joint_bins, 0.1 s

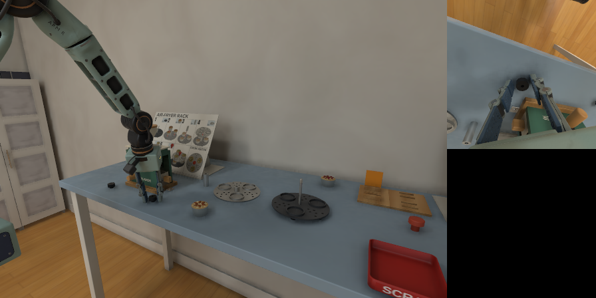R joints 56 31 37 122 -13 24 -43, 462 -128 24, 23 14 -96, -51 86 0, 40. Torso joints 348. Base. Camera -80 -693 373, 86 45 -25, 46 -89 -2

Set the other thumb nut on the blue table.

130 125 131 129 130 130 127 74 128 128 128 128
